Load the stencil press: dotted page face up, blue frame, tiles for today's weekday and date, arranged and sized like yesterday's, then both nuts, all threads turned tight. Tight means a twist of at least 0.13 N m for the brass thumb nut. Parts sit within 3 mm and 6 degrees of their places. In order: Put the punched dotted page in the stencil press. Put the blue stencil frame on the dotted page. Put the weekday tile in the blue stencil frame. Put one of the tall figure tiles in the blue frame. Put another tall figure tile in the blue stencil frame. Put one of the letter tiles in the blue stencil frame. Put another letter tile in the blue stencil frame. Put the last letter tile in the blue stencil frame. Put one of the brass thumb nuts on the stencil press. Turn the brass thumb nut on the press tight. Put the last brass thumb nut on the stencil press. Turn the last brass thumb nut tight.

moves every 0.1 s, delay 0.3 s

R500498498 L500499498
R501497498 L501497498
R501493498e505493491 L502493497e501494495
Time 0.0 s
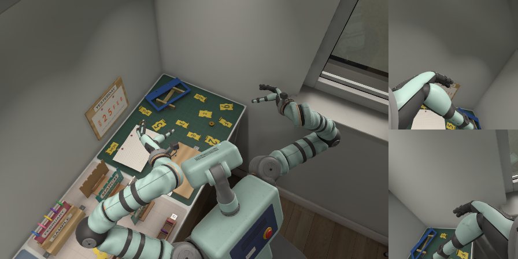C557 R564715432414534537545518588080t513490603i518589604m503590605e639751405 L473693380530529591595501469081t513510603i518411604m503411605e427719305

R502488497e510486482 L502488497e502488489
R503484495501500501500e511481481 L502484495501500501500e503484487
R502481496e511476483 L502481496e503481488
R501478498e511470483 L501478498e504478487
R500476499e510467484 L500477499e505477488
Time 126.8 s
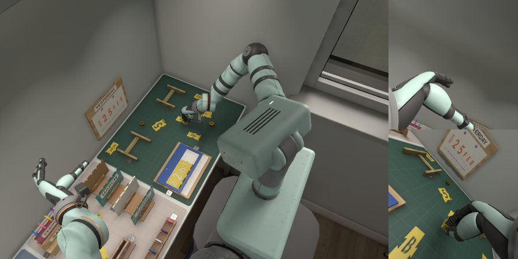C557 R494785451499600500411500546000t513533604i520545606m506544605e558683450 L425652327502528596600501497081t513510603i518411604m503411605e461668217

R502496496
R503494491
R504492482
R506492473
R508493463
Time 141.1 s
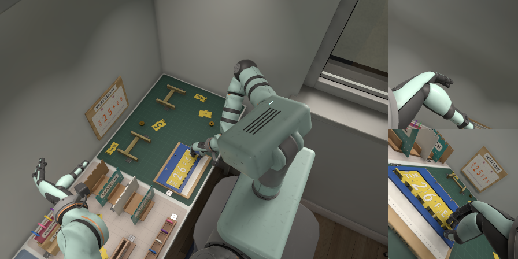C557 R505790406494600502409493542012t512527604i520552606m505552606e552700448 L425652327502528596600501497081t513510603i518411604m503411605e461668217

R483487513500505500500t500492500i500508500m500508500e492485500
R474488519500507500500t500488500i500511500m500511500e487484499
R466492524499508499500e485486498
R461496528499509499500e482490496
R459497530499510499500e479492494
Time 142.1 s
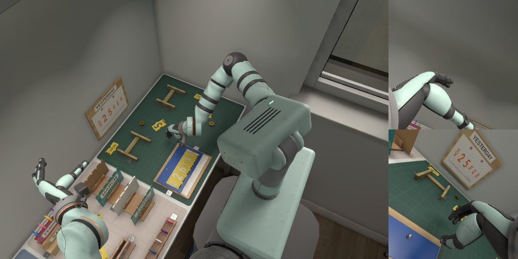C557 R479783425496600501421497561035t512515604i520563606m505563606e541690446 L425652327502528596600501497081t513510603i518411604m503411605e461668217

R459498530500510499500
R460498529500510499500e469509480
R463501528500510500500e470515478
R466505526501509500500e473522475
R474507521501507499500
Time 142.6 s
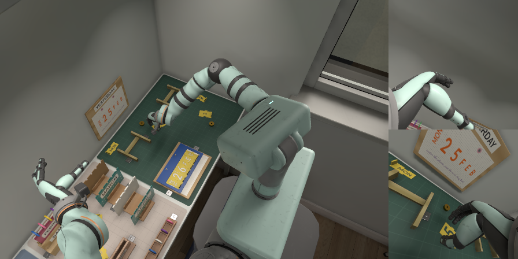C557 R453783443499600500436499577035t512515604i520563606m505563606e527691439 L425652327502528596600501498081t513510603i518411604m503411605e461668217

R482508515501505500500
R491507508
R499505503501501500500
hold
R502500500
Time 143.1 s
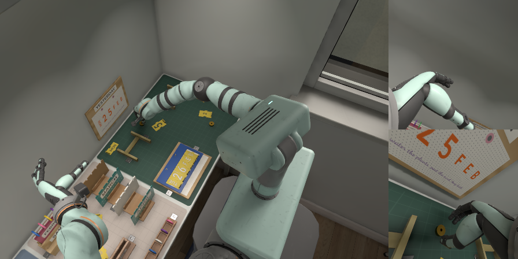C557 R438786454500600499447500585035t512515604i520563606m505563606e514701427 L425652327502528596600501498081t513510603i518411604m503411605e461668217

hold
hold
R502501500
R502504500
R502508499
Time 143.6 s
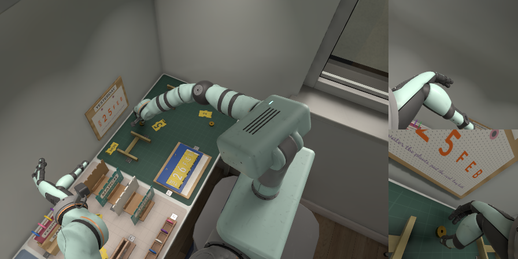C557 R437787455500600500447500585035t512515604i520563606m505563606e513704425 L425652327502528596600501497081t513510603i518411604m503411605e461668217

R502510499
R502510500
R502509500
R502506500
R501503500
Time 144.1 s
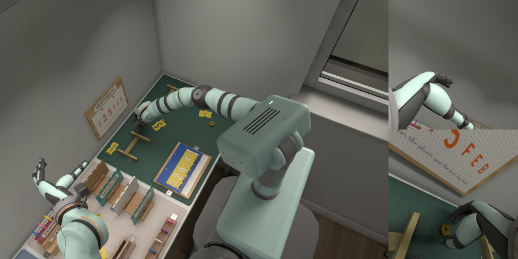C557 R437792455500600500447500585035t512515604i520563606m505563606e512707423 L425652327502528596600501497081t513510603i518411604m503411605e461668217

R502500500499500500500
hold
hold
Rt501503500i500496500m500496500
Rt501506500i500494500m500494500
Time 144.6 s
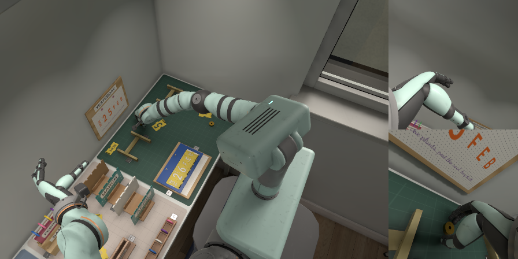C557 R437795455500600499448501585035t512515604i520563606m505563606e512711420 L425652327502528596600501497081t513510603i518411604m503411605e461668217

Ri500494500m500494500
Rt500505500i500494500m500494500
Rt500504500i500494500m500494500
Rt500504500i500494500m500494500
Rt500499500i500493499m500499499
Rt500503499i499498499m500498498
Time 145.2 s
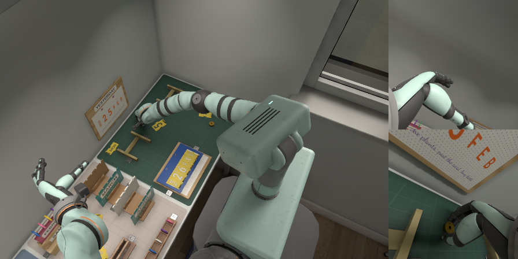C557 R437795455500600499447501585023t513521604i520556606m505556606e512711420 L425652327502528596600501497081t513510603i518411604m503411605e461668217

Rt501508498i499498499m500496498
Rt501512497i499498499m500495498
Rt501509498m500496499
hold
Ri499496499
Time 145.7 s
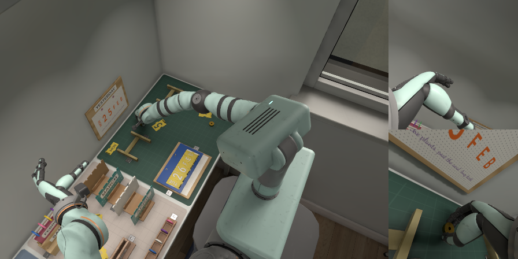C557 R437795455500600499447501585019t513521604i520552605m505553605e512711420 L425652327502528596600501497081t513510603i518411604m503411605e461668217

R501496500m499495498
R501493500t500509498
R502488499
R502483499
R502484500
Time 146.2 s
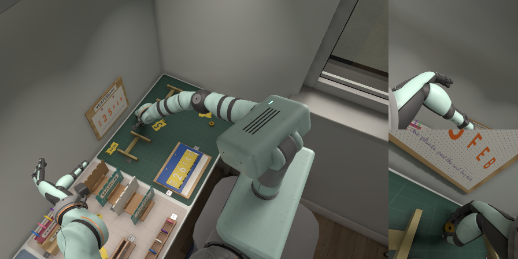C557 R437795455500600499447501585018t513522604i520553606m505553605e512711420 L425652327502528596600501497081t513510603i518411604m503411605e461668217

R501488500
R502493500t500510498i500495499m500495498
R502497499
hold
hold
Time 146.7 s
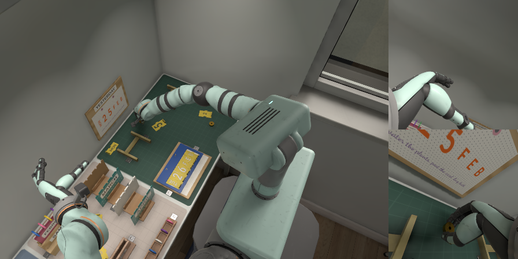C557 R437788455500600500447500585018t513522604i520553606m505553605e513705424 L425652327502528596600501497081t513510603i518411604m503411605e461668217

R502495498500499500500t500511497m500494498
R504491494500497500500e501488505
R509489486501491501500i499495498
R514488477500485500500
R519490466500479500500
